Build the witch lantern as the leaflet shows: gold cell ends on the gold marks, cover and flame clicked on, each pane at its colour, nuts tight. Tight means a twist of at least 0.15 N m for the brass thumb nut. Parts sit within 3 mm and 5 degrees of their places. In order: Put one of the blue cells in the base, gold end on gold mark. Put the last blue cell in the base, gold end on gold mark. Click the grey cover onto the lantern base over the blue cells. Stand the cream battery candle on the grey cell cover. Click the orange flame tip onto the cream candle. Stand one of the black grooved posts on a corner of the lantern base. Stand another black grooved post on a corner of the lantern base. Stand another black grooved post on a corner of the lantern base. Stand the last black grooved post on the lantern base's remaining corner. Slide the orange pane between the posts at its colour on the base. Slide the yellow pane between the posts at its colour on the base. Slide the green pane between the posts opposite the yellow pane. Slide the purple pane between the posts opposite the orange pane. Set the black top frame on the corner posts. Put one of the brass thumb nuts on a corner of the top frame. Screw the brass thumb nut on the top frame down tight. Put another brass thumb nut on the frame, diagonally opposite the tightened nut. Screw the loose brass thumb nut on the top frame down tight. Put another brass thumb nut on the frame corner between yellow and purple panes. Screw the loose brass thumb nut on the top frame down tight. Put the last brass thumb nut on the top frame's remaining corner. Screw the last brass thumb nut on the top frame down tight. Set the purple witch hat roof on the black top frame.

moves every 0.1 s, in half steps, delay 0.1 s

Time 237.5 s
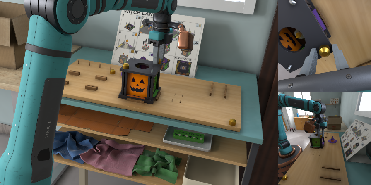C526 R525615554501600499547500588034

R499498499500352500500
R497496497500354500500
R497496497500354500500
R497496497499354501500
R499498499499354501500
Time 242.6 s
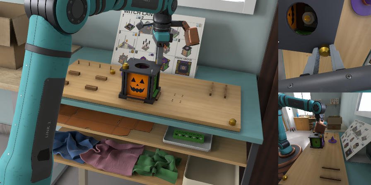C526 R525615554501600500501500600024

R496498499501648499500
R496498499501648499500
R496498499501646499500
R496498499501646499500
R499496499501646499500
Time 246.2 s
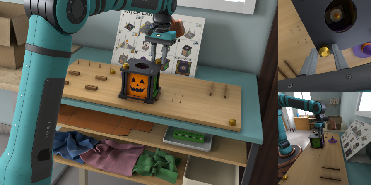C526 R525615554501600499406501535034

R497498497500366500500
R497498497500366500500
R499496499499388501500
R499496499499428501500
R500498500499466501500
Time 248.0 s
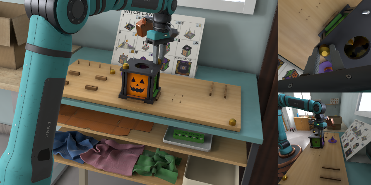C526 R525615554501600499422500438024

R497498497501640499500
R497498497501644499500
R497498497503646497500
R497498497500648497500
R497498497500648497500
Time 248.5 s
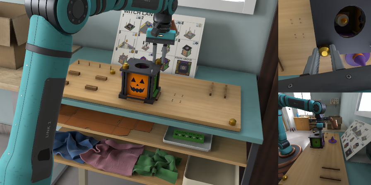C526 R525615554500600499403500525024

R497498497500648497500
R497498497500646497500
R497498497500646497500
R497498497499646499500
R497498497500648500500
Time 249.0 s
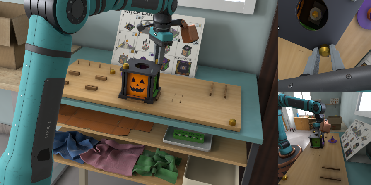C526 R525615554501600500471500596024

R497498497500648500500
R497498497500648500500
R497498497500640500500
R497498497500602500500
R497498497500558500500
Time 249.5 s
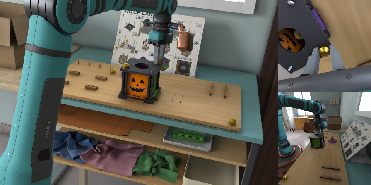C526 R525615554501600500566500576024

hold
hold
hold
hold
R499498499500500500500
hold
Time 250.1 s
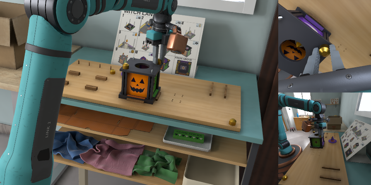C526 R525615554501600500582500557024

hold
hold
R499498499500500500510
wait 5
R494474500500498500500
R486454506500488500500
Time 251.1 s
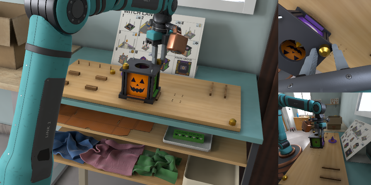C526 R525616554500600500582500557034

R465444527500458500500
R440452548500424500500
R418476569500396500500
R409498577500382500500
R405516581500378500500
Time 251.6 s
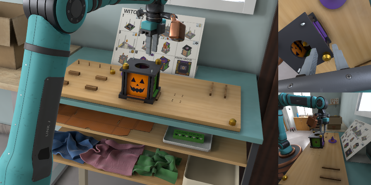C526 R516608562501600499552500586034

R406528580500376500503
R406534580501376501500
R406536580501376501500
R408540578501378501500
R408546578501380501500
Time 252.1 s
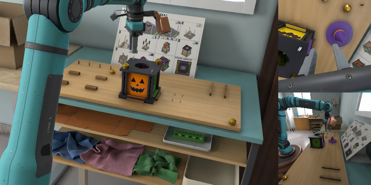C526 R497614578501600499468501595037

R412556574501384501500
R418568569501392501500
R432580557500410500500
R447586544500430500500
R467580527501456501500
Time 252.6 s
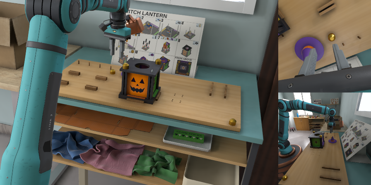C526 R481627593501600500412501547037

R482562514501476501500
R493538505
hold
hold
hold
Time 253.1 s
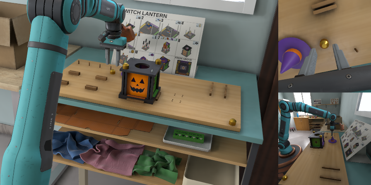C526 R477637595501600500406501533037

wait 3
R503496497
hold
hold
R501498499
hold
hold
R500510497500480500500
R500524497500464500500
